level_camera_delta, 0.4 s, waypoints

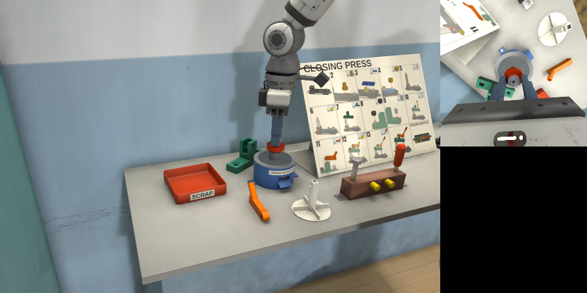R 132 294 717, 0 100 0, -23 0 -97, 32. Camera 408, 0 40 91, 100 0 0

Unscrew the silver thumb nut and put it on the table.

R500501500500604500500
